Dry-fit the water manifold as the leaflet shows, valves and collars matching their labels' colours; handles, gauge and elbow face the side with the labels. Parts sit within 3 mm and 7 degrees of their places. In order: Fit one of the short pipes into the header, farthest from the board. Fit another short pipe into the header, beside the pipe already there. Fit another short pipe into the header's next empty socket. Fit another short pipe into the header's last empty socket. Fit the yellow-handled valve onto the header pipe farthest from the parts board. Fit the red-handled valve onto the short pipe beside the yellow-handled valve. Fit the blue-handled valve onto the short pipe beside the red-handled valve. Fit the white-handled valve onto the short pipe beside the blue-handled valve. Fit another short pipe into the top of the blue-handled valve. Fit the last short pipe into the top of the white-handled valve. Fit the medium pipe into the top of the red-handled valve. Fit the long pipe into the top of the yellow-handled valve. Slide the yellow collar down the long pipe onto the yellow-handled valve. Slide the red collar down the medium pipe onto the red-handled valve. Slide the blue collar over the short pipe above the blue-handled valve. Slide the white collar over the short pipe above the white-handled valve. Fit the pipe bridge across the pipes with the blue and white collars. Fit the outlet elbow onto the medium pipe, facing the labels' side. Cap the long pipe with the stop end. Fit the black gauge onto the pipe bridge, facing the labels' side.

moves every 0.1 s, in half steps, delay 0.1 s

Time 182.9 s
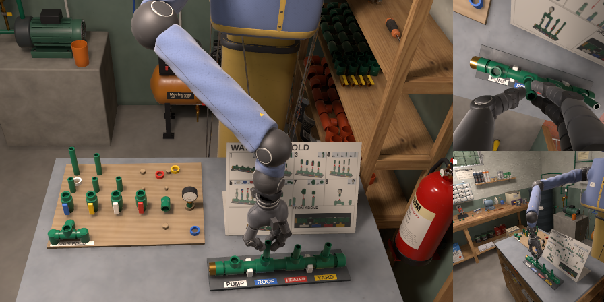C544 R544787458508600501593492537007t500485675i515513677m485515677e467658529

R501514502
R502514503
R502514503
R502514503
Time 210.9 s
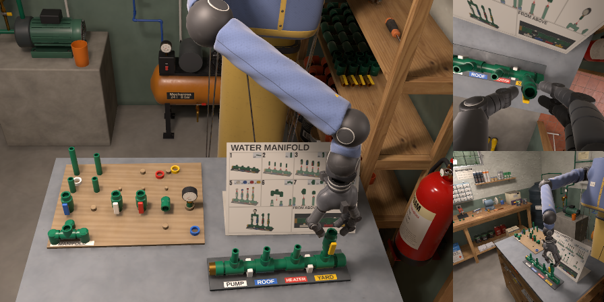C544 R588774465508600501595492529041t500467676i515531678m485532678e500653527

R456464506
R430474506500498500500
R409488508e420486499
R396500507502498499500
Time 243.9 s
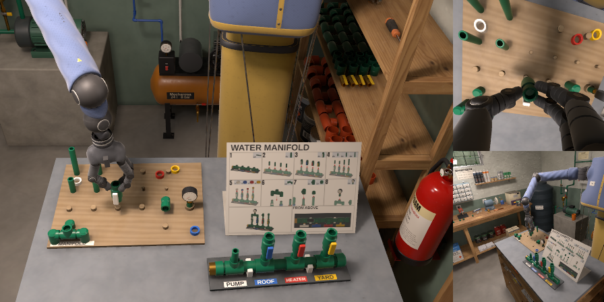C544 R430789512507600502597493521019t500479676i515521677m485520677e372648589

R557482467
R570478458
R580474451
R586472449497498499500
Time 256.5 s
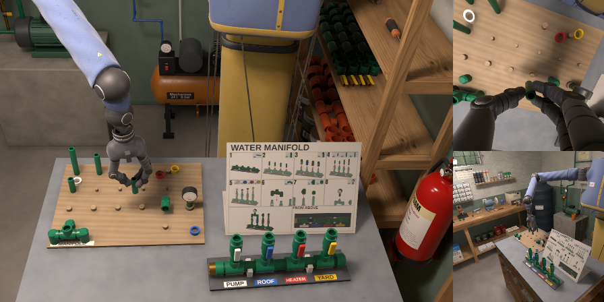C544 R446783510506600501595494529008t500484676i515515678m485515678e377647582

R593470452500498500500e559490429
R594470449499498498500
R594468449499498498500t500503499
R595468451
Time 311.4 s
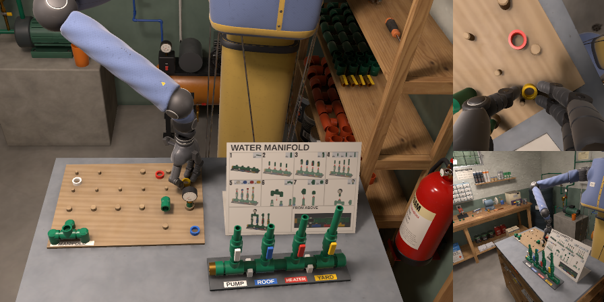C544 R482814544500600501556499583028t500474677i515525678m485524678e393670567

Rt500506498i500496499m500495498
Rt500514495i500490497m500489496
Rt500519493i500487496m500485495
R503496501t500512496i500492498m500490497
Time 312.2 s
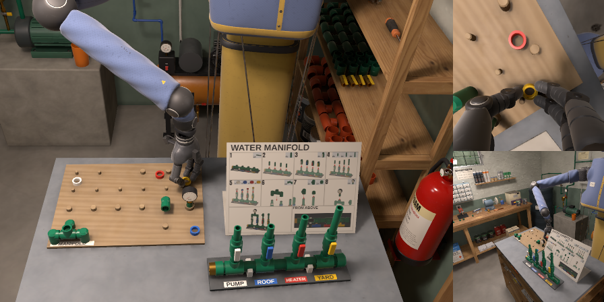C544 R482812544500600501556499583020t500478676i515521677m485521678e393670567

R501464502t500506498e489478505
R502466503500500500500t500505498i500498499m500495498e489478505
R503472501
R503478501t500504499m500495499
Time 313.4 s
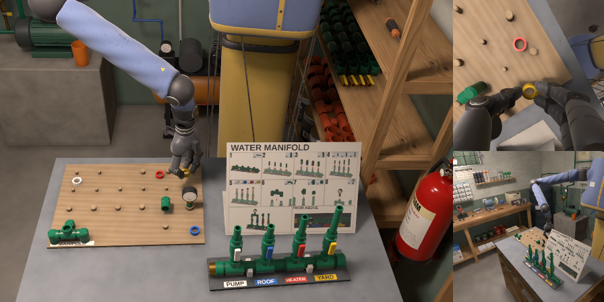C544 R482803544500600501556499583021t500478676i515521677m485522678e391663567

R504448499
R506426501t500505498i500497499m500494498
R509408499t500506498e487446506
R512398497500502500500t500507498i500496499m500493498e492434503
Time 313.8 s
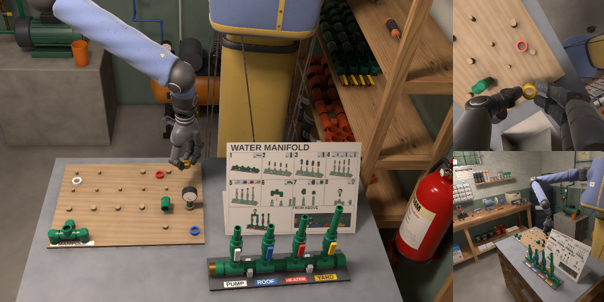C544 R482790544501600500556499583021t500478676i515521677m485521678e389658568

R516394492t500509497i500495498m500492497e499436498
R521396488i500494498m500491497
R526402485
R533404480501502502500i500494499e519442485
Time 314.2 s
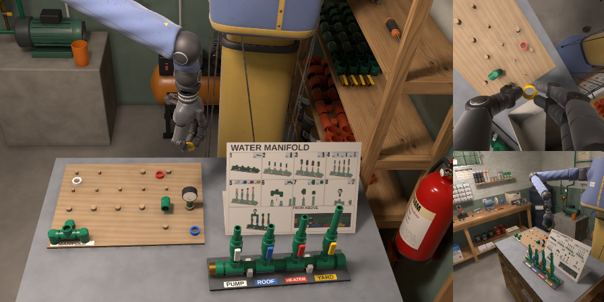C544 R486768542501600500557500582020t500478676i515521677m485521678e389644568

R538414477e530428477
R542422472e537416475
R545432470e539432476
R551442468500502500500t500508498i500496499m500493498e541448475
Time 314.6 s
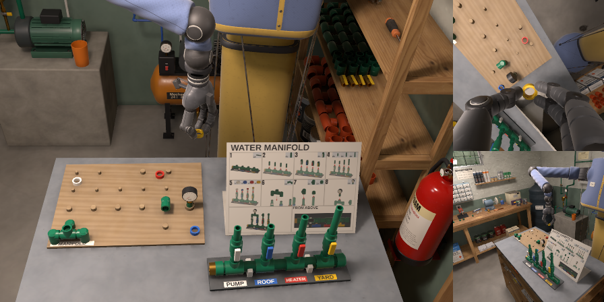C544 R493750536500600500558500582020t500478676i515520677m485521678e396628564

R556452465t500507498e555438470
R564456455e568440464
R574464448t500506498i500497499m500494498e567468460
R580474444500502500500t500505498m500495499e569488456
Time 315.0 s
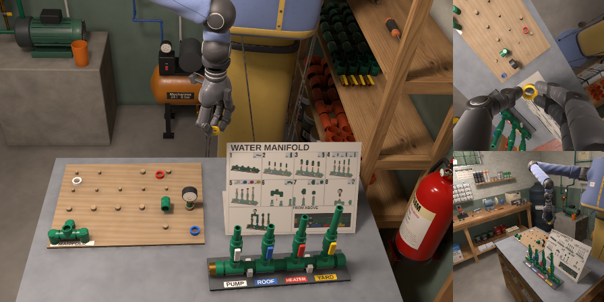C544 R506740527500600500558500581020t500478676i515521677m485521678e409614556

R585484440i500498499e577494453
R587490439
R588490441
R587488439499502498500
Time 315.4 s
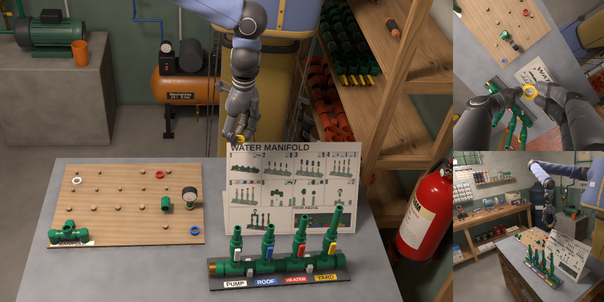C544 R525737513500600501559500581021t500478676i515521677m485522678e427611546

R587488439e585500465
R587490439
R590490440497502499500
R588492441
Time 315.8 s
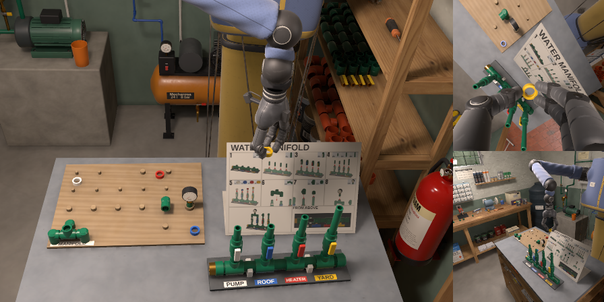C544 R544735499500600501560499580021t500478676i515521677m485522678e447611538

R587490439
R589490438
R587492439497502499500e601504483
R589494438e604508486
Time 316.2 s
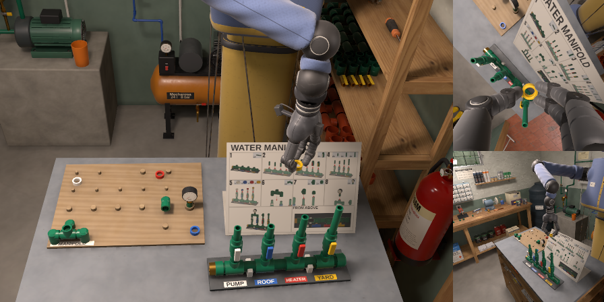C544 R563734485501600501561499579021t500478676i515521677m485522678e468613532

R589494438
R587500439
R582510443
R574520448497502499500
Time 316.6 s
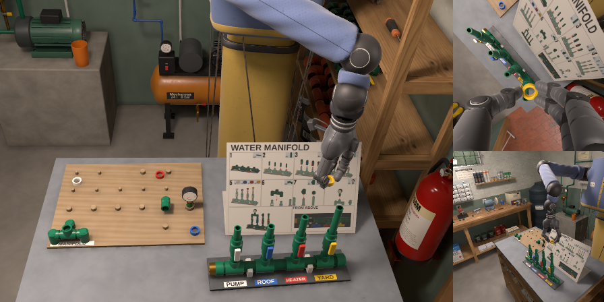C544 R583734471501600501561499579021t500478676i515521677m485522678e492616530

R555526460
R532530479
R513526494496500501500
R502510499
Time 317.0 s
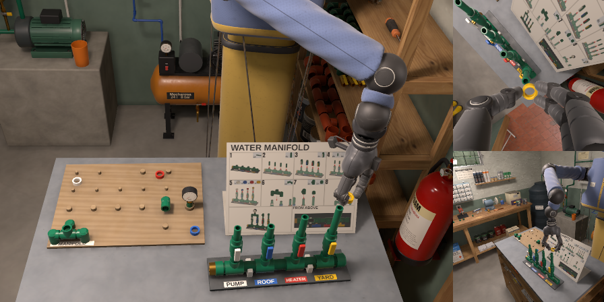C544 R593740464501600501562499579021t500478676i515521677m485522678e509623530

Rt500503499
Rm500495498
hold
Rt500504499i500498500
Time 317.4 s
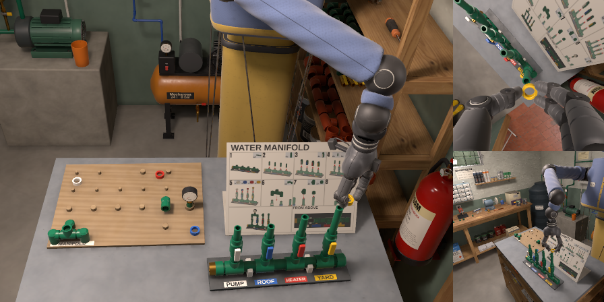C544 R593741464501600499562500579021t500477676i515521677m485521678e510624530

hold
R501500504t500505499
R499500506i500498499
Rm500496499
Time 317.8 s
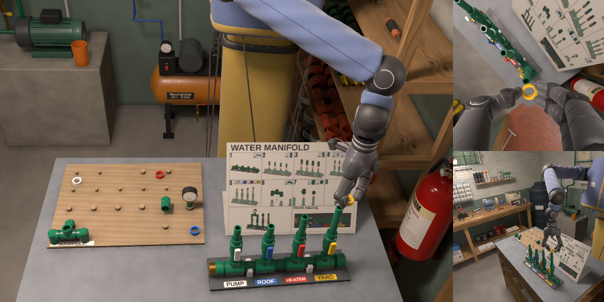C544 R593741464500600499562500579021t500477677i515521678m485521678e509624530

Rt500504498
Rt500503499i500499500
Rm500497499
R495502503499500503500
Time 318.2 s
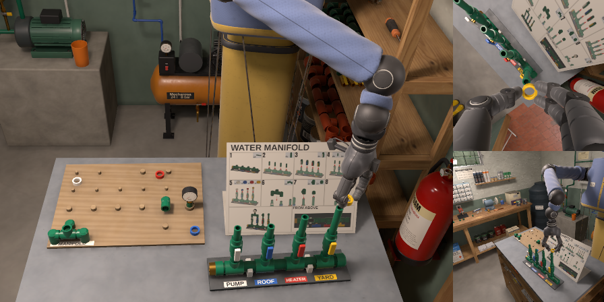C544 R593741464501600499562500579021t500477676i515521677m485521678e509624530

R488508503500500507500
R487512502
R491514501501500504500
R494516502
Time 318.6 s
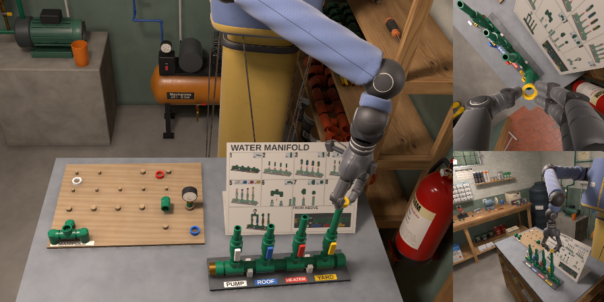C544 R590744464497600499562502579021t500477677i515521678m485521678e510625530

R499516503
R499514503
R501514504e510510501
R502522503
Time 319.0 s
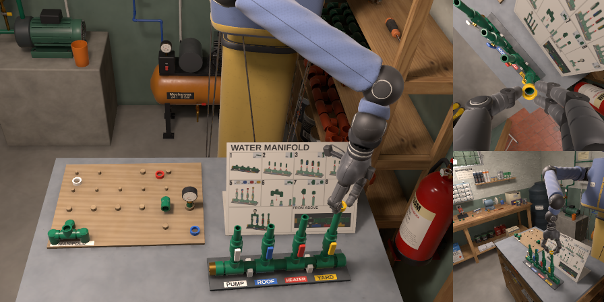C544 R590748464496600500562503579021t500477677i515521678m485521678e511627530

R501530502
R501538502
R501544502
R501548504
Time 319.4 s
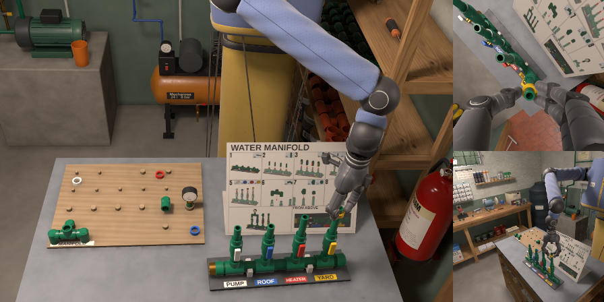C544 R590755464496600500562503579021t500477677i515521678m485521678e512631529

R501546504
R502546503
R501544502
R502540503
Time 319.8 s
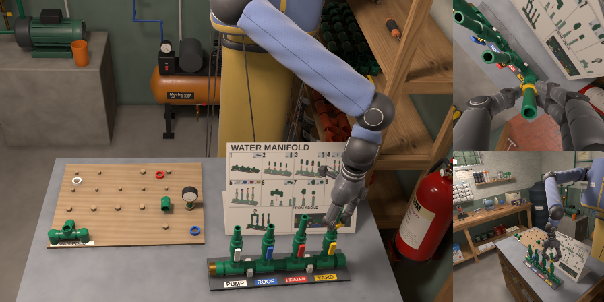C544 R590766464496600500562502579021t500477677i515521678m485521678e514638529

R499532503
R499522503
R499512503
R499504503
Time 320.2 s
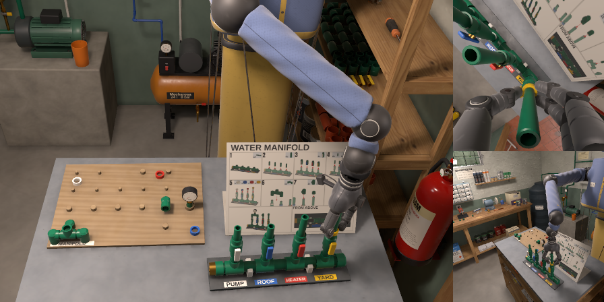C544 R590773464496600500562502579021t500477677i515521678m485521678e515644529

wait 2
Rt500505498i500498499m500496499
Rt500504498m500497499
R501498502t500501500i500499500m500499500
R502496503t500499500i500501500m500501500
Rt500497500i500503500m500502500
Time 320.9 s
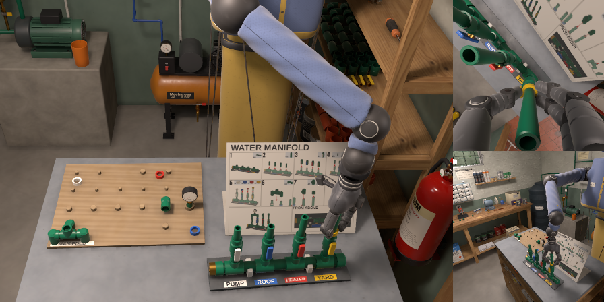C544 R590773464496600500562503579021t500477676i515521677m485521678e515644529

R499494503t500496500i500504500m500504500
R499486503t500495500i500505500m500505500
R501476502t500489500i500512500m500512500
R501462502t500490500
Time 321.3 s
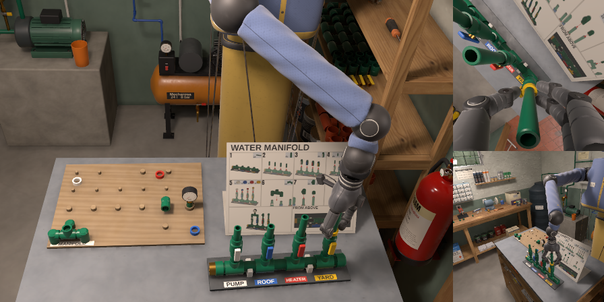C544 R590772464496600500562503579029t500473677i515524677m485525678e514643529

R499446503i500508501e501468502
R501424504e499454503
R502410503e501448504
R501414502
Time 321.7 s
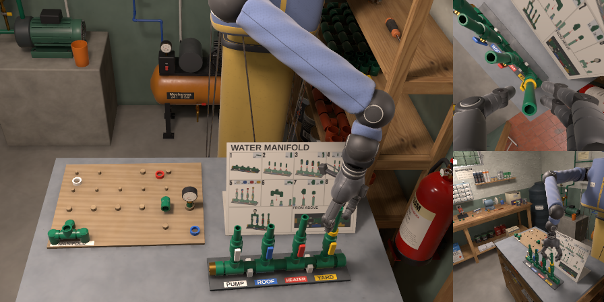C544 R590761464496600499562503579049t500463677i515535678m485535678e512635529

R496424505
R482442509500498500500
R464458515500496500500
R436474523503494501500
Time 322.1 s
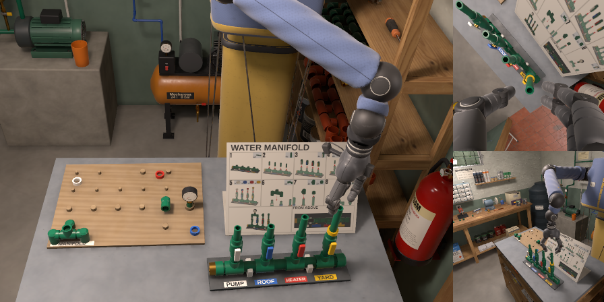C544 R588744465496600499561503579049t500463677i515535678m485535678e508624530

R416482530502488499500
R405492535502482499500e403474503
R402500537502478499500
R404506536502476499500
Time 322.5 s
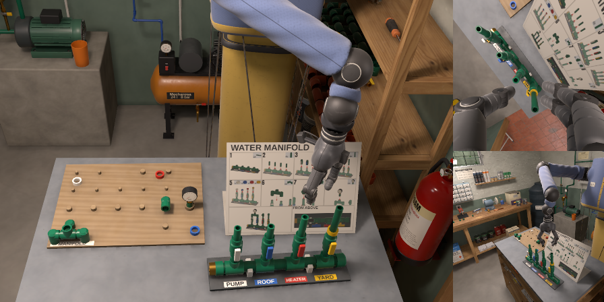C544 R571741470497600499554503584050t500463677i515535678m485535678e488617530

R404510536501476502500
R404514540501474502500
R407512541502474499500e411490519
R406512544502476499500
